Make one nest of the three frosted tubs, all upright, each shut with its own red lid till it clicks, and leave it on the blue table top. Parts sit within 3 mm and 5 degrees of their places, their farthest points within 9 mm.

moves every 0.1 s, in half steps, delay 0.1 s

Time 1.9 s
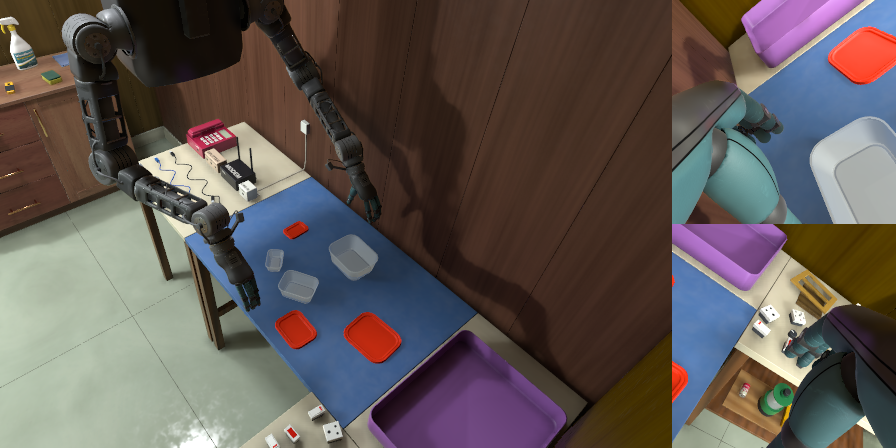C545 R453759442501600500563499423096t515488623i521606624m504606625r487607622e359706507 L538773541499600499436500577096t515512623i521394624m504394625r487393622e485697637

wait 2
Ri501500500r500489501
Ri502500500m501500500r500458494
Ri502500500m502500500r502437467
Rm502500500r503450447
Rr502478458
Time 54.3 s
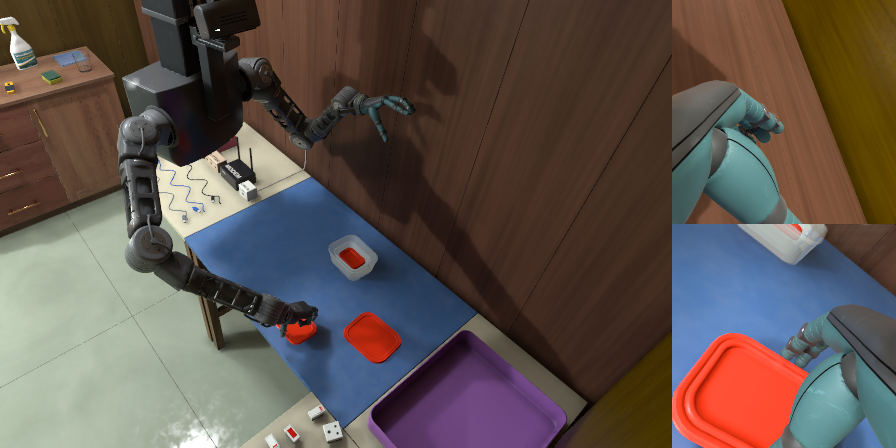C545 R490818454502600501579498562095t515491624i524601625m507602625r490541561e396724445 L558689545558538428459590514096t515512623i521394624m504394625r487393622e487760634

R513488517
R525476536498500499500
R540468557494500495500t500506501
R550464571494500495500e535472500
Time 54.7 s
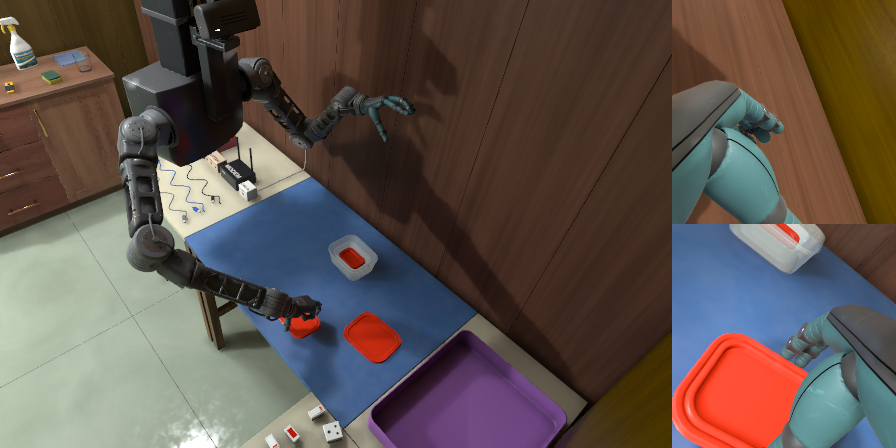C545 R494814459503600500579498562095t515491624i524601625m507603625r490541562e398722445 L558689545558538428459590514096t515512623i521394624m504394625r487393622e487760634

R554464578494500495500e547468505
R557464581494498493500e553466510
R555466582494498493500
R555470582494500495500
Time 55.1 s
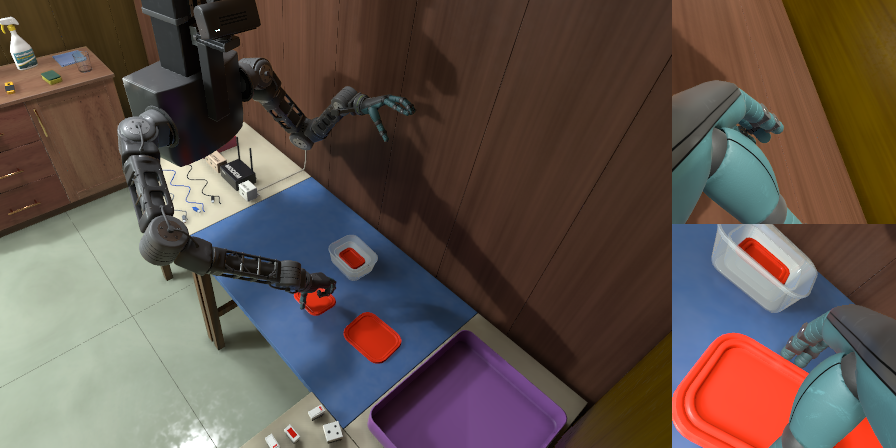C545 R506806476507600495578498562095t515491624i524601625m507602625r490541562e407716446 L558689545558538428459590514096t515512623i521394624m504394625r487393622e487760634

R557470581494500495500
R557472583494500493500e568468534
R557476583492500494500e571470542
R557480583492500494500e568482549
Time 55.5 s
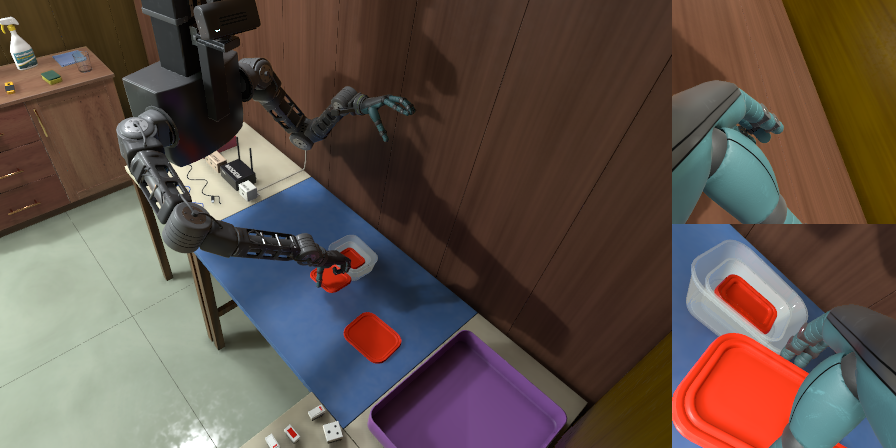C545 R518800494511599490578497563095t515491624i524601625m507602625r490541562e421709451 L558689545558538428459590514096t515512623i521394624m504394625r487393622e487760634

R558484585494500495500e561494553
R556490584494500495500e558502558
R555498582494498493500e554510564
R551506577494498493500
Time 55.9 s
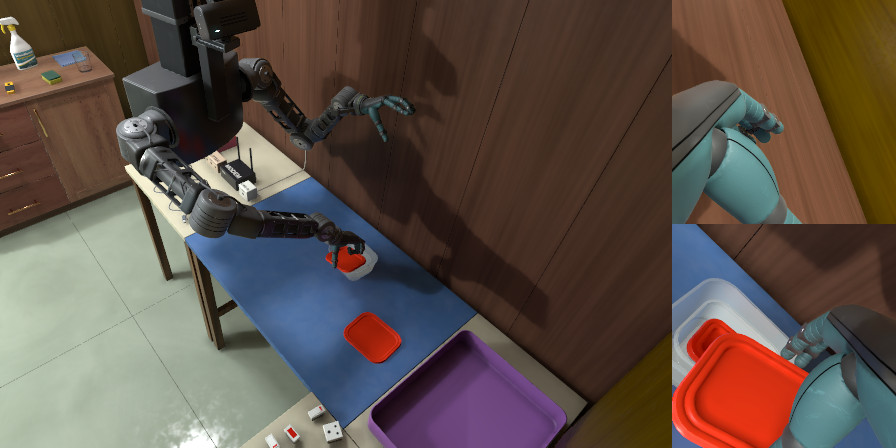C545 R531797512514598485577498563095t515491624i524601625m507602625r490541562e435707463 L558689545558538428459590514096t515512623i521394624m504394625r487393622e487760634

R540512559494500495500
R528516540
R514510519499500498500
hold
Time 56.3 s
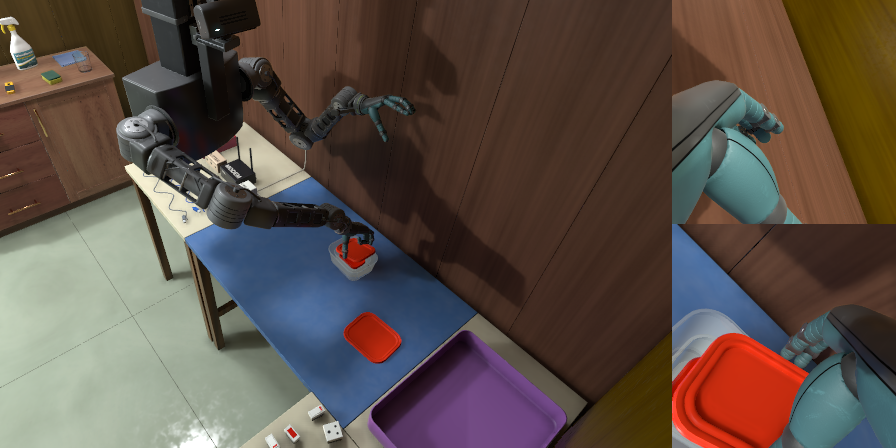C545 R539800523517597483577498563095t515491624i524601625m507602625r490541562e443711475 L558689545558538428459590514096t515512623i521394624m504394625r487393622e487760634

hold
R500500500
R499502502
R494510508
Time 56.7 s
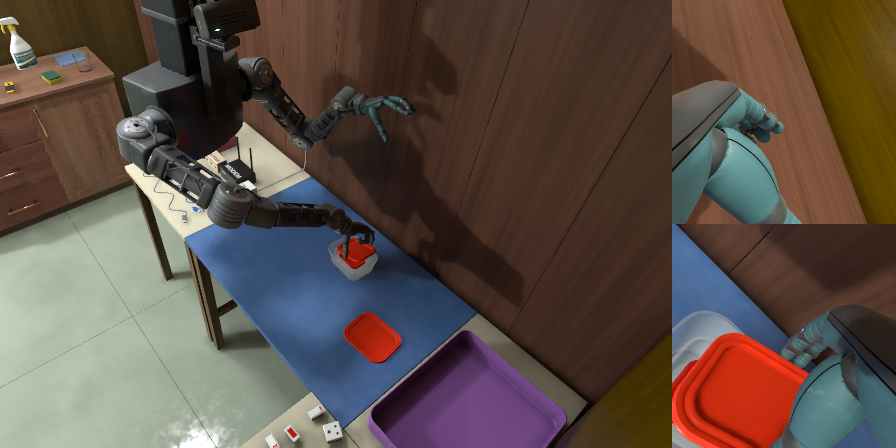C545 R539800523517597483577498564095t515491624i524601625m507602625r490541562e443712476 L558689545558538428459590514096t515512623i521394624m504394625r487393622e487760635

R487518514
R485524515498502501500
R491524511
R497518505499500498500
